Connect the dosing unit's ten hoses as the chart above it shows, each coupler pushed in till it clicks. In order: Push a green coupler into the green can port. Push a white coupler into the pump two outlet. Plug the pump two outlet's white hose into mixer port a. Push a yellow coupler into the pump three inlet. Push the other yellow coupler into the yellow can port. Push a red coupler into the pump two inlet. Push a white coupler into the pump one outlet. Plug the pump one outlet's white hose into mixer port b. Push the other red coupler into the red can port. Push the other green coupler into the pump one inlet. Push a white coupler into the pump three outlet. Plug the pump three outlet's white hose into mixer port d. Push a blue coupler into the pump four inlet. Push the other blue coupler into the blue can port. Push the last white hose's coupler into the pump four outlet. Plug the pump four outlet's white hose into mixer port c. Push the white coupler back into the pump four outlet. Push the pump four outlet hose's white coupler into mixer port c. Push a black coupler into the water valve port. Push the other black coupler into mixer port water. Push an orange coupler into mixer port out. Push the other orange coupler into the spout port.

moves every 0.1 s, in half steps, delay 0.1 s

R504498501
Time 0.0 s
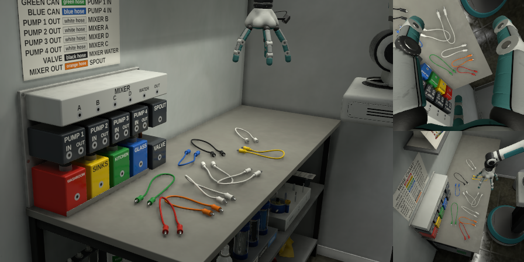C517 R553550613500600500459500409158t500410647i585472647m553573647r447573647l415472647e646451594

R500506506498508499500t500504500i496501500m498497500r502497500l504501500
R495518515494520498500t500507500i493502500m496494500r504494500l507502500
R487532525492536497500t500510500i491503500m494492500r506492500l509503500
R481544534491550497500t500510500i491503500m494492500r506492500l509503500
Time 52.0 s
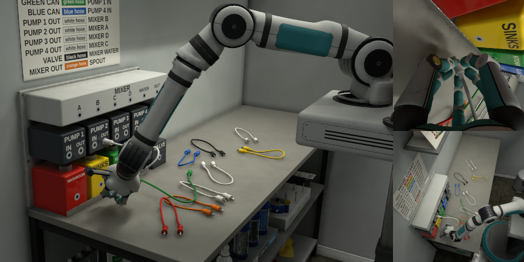C517 R446649567469570564575477562020t500484647i517494647m511515647r489515647l483494647e524521530

Rt500501500i495502500m499500500r500499500l505502500
Ri495502500r500500499l505502500
Rt500502499i498500499m498498499r502498499l502501499
Rt500507497i493502496m494492496r506492496l507502496
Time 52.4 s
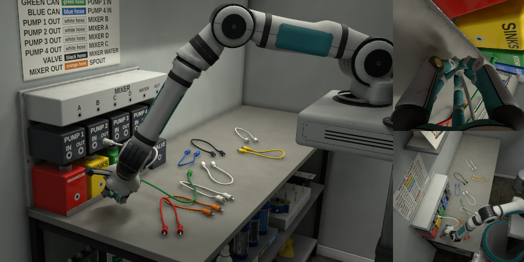C517 R446649567469570564575477562018t500485647i514496648m511515648r489515647l486496648e524521530

Rt500510495i488504492m491487492r509488493l512504492
Rt500512494i484505490m489485490r511486490l516505490
Rm489487490
Rr510487491
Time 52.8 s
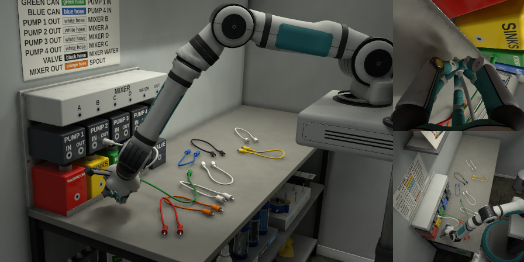C517 R446649567469570564575477562013t500488647i512496646m510512647r490513647l487496647e524521530

hold
hold
hold
hold
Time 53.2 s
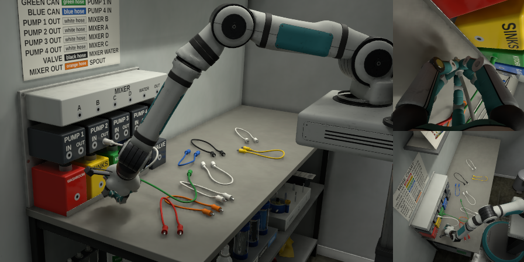C517 R446649567469570564575477562013t500488647i512496646m510512647r490513647l487496647e524521530

hold
hold
hold
hold
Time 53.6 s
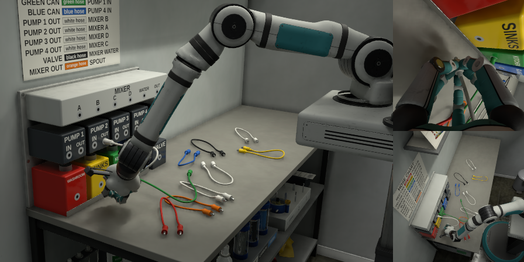C517 R446649567469570564575477562013t500488647i512496646m510512647r490513647l487496647e524521530

hold
hold
hold
hold
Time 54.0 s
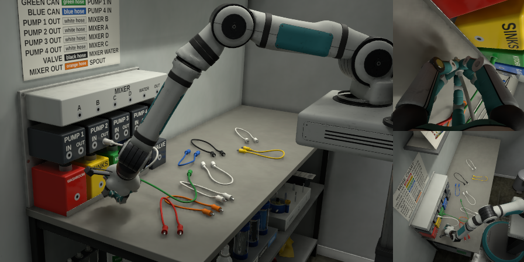C517 R446649567469570564575477562013t500488647i512496646m510512647r490513647l487496647e524521530

hold
hold
hold
hold
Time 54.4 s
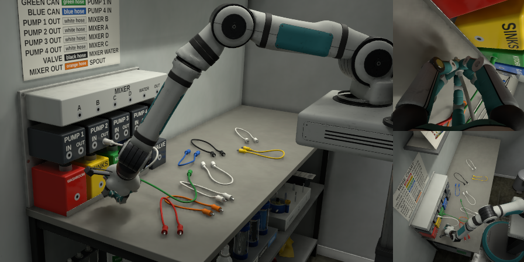C517 R446649567469570564575477562013t500488647i512496646m510512647r490513647l487496647e524521530

hold
Rt500511493i486504491m489488491l515504491
hold
hold
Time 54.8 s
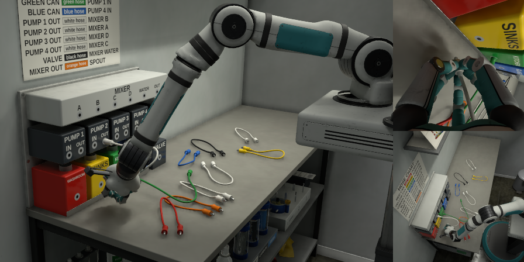C517 R446649567469570564575477562013t500488646i512496646m509512647r490513647l487496647e524521530

hold
R498474499501504509500t500514492i483505489m487485488r513484488l518505488
R494448493503508522500t500522485i472509479m481476478r519475478l528508478
R488422487502512535500t500526481i467510472m478471472r522471471l533510472
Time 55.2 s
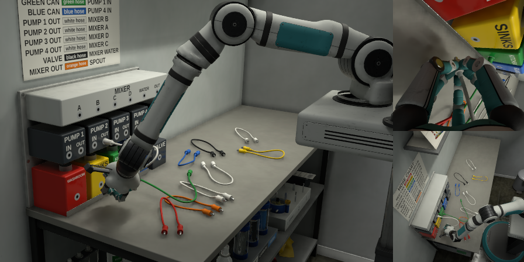C517 R445645567467568565577480560013t500488646i512496646m509512647r490512646l488496646e524520530

R484402486503514544500m478471472r522471471l533510472
R480388484500514553500
R480384484496514558500m478472472
R478382484493512561500
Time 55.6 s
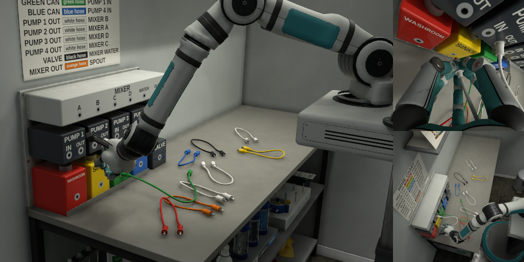C517 R440623563452554569585510552012t500489646i511496646m509512646r490512646l488496646e528508527

R478382484489508564500
R482390485486504561500
R485402488486502555500
R488426491489500543500
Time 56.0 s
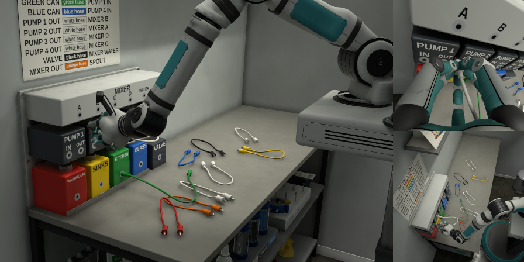C517 R435598560435533568573551545012t500489646i511496646m509512646r490512646l488496646e534495525

R492450493492500529500
R497474497495500515500
hold
R504496501
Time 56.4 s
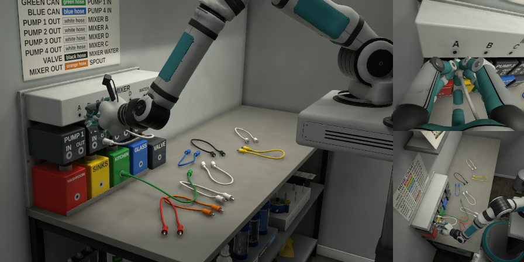C517 R433589558429525566562566541012t500489646i511496646m509512646r490512646l488496646e537491525

hold
hold
hold
R501498503r523472471
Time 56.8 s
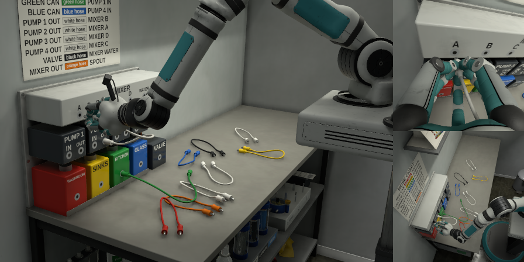C517 R433589558429525566562566542012t500489646i511496646m509512646r490512646l488496646e537491525

R499498504501500503500
R496498505501498503500
R495498507501498503500
R497498508
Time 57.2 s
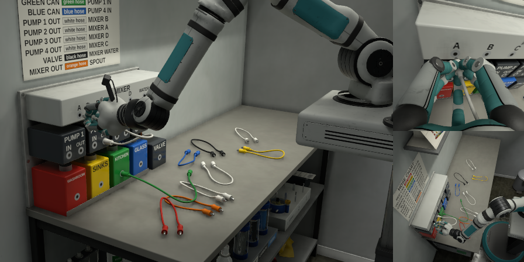C517 R431589559429523566561567543012t500489646i512496646m509512646r491512646l488496646e536492525

R498498506501498503500
R496498505
R493498506
R493496506
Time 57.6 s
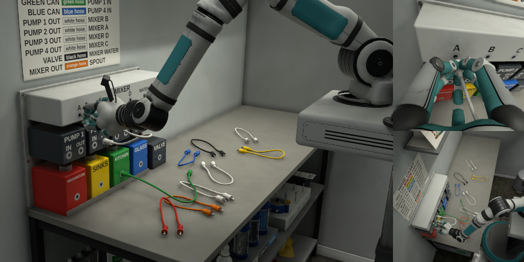C517 R430589560428522565560567544012t500489646i512496646m509512646r491512646l488496646e536493526

R496496505
R496496505
R493498506
R493498506
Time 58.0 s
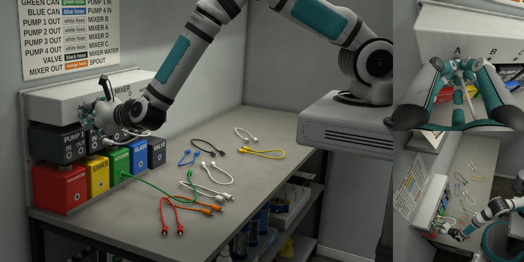C517 R428589561428522565560567544012t500489646i511496646m509512646r491512646l488496646e535494527

R493498508
R491498507
R491496507
R488496509
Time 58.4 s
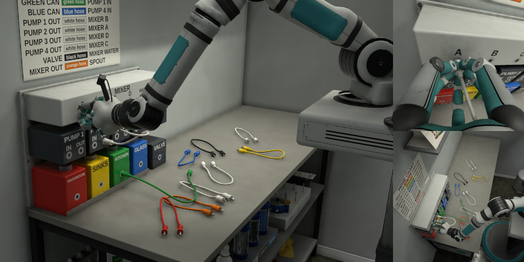C517 R427589561428522565560567544011t500489645i511497646m509512646r491512646l488496646e534495527

R486496510
R483496511i468509473m477472471r524471470l532509473
R486496510
R488496509i467510471m478470471r522471471l533510471
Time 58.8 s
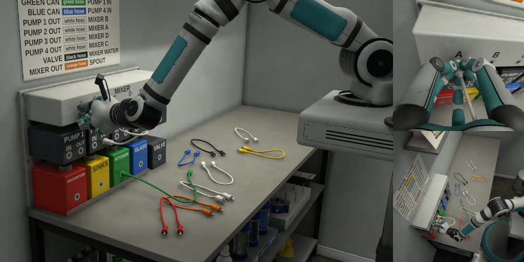C517 R426589562428522566560567543012t500489645i511497646m509512646r491512646l488497646e534495528

hold
hold
R499496504t500513492i482506488m488483488r512483488l519506488
R509498499t500499500i499500500m499500500r500499500l501500500
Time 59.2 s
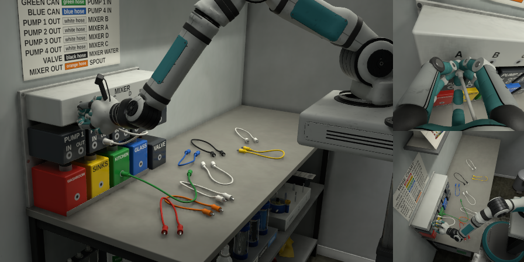C517 R426589562428522566560567544012t500489645i511497646m509512646r490512646l488497646e534495528

R509498499i501500500m500501500r500501500l499500500
R509498499
Rt500500499i500500499m500500499r500500499
Ri500500499m500500499r500500499l500500499
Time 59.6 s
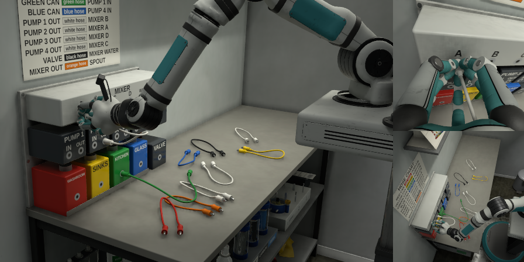C517 R427589562428522565560567544017t500487646i514496646m510514647r489514647l486496647e534494527

Rt500496499i504499499m502503499r498503499l496499499
Rt500490500i509497499m505507499r496507499l491497499
Rt500486501i512496501m506509500r494510500l488496500
Rt500487501i512496501m507510501r493510501l488496501
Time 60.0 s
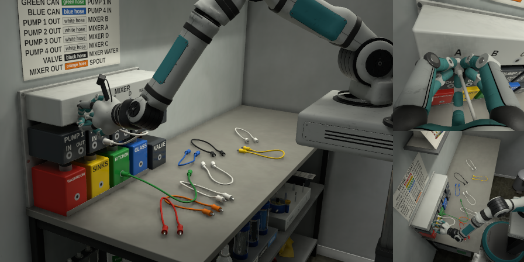C517 R427589562428522565560567544028t500480645i519494645m513518646r486518646l481494645e535494527

Rm504506501r496506501
Rr499502500
R507490492501498498500t500504500i496501500m497496500r503496500l504501500
R515480476500492494500i496501500l504501500
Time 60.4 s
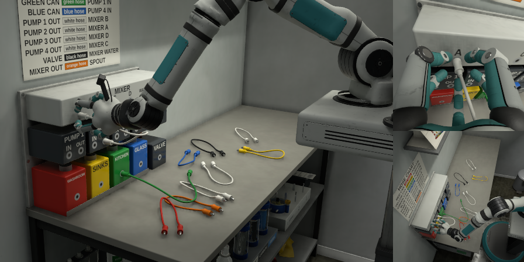C517 R427589561428522565560567544046t500470646i528491646m518525647r482525646l471491646e535494527

R528464459500484487500i496501500m497496500r503496500l504501500
R541450447502478484500t500502499i496501498m497496498r503496498l504501498
R555450473501478479500t500509496i487504494m491488493r508488494l514504494
R568460529501486475500t500499500i501500500m500499500r500499500l500500501
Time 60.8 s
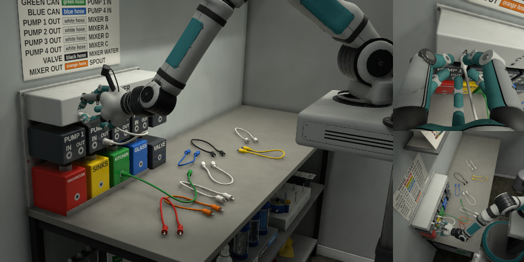C517 R433581552422529556560560552033t500475646i523493645m514519646r486520646l477492645e542484526

R575472574501494475500t500504499i494502498m496495498r504495498l506502498
R575482591500498477500t500496502i506498503m504505503r497505503l495498503
R574492595500500477500t500501500i499500500m499499500r501499500l502501499
R573502593500500477500t500498502i505498503m503505503r497504503l495499503
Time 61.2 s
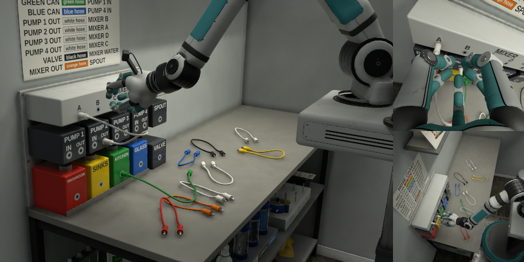C517 R449577567426543552567548556026t500477645i520494645m512516645r488517645l481493645e556470534

R573514591497502478500m502503502l496499502
R571524590498502476500r498503501
R570530589501500475500
R570532589501496473500
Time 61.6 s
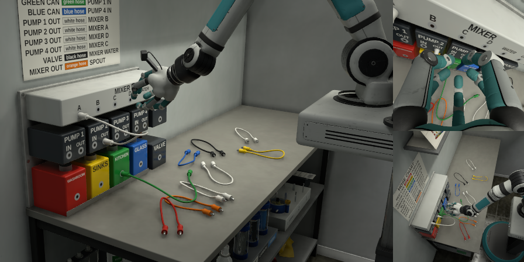C517 R465581587435556552575536555032t500476647i523493647m514519647r486519647l477493647e565464542

R571534590504492472500
R570532589504490472500
R570534587501492473500
R570534587499494474500
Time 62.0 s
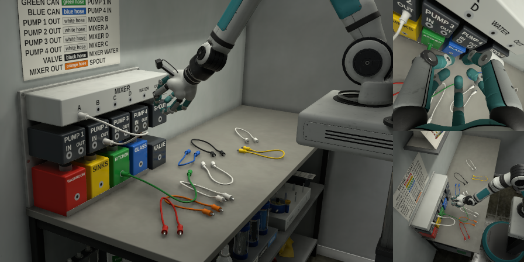C517 R480589606445568549577518561032t500476647i523492647m514519647r486520646l477493647e569463551

R570534589496498477500
R570534589492504482500
R570532589490510488500
R572534588486516491500
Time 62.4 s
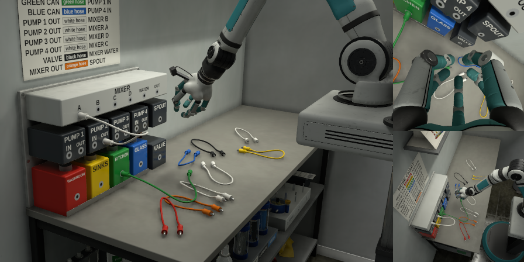C517 R496597625457578545579509560032t500476647i523492647m514519647r486520646l477493647e571465562

R570534587483520494500
R570536587482520498500
R567534584484518498500
R562530576485518499500
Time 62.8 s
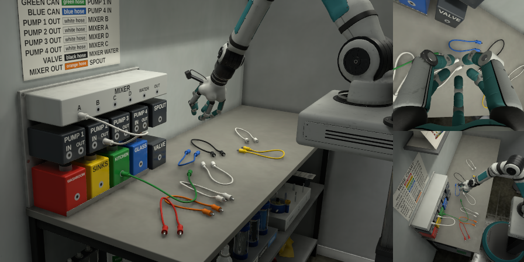C517 R511605645466585540587513547032t500476647i523492647m514519647r486520646l477493647e573469574

R560528569487518500500
R562530574487516502500
R568532582485516501500
R571536586487512500500
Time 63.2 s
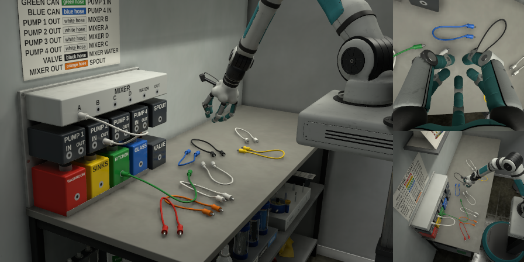C517 R524612661470589534592518534032t500476647i523492647m514519647r486520646l477493647e577475585

R570536587490506498500
R569540585492498497500
R568544582495490496500
R564550581498482493500
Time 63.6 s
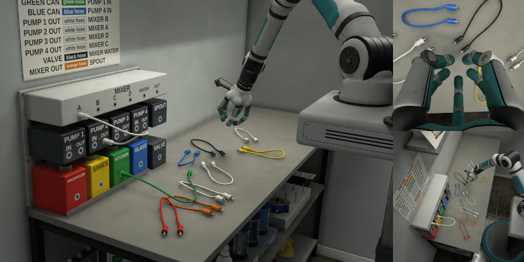C517 R540622680472592528593519531032t500476647i523492647m514519647r486520646l477493647e582485599

R563556578499474491500
R560562575500472489500
R557566572502472490500
R551562563503476492500
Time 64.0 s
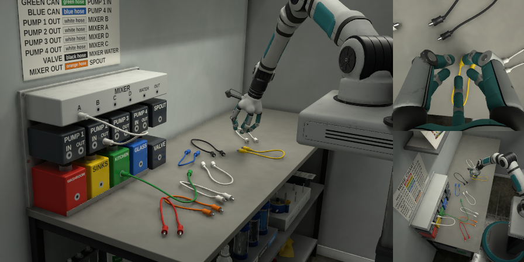C517 R553635698474594521586514548032t500476647i523492647m514519647r486520646l477493647e588502612

R548556556504482495500
R536542541503488497500
R525528526503494499500
R512512513503498499500
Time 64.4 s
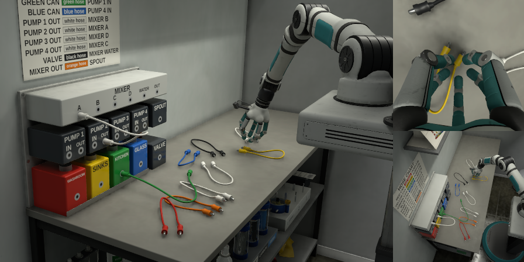C517 R563647709474595518580510559032t500476647i523492647m514519647r486520646l477493647e593521620

hold
R501498498
R501498498500500500500
hold
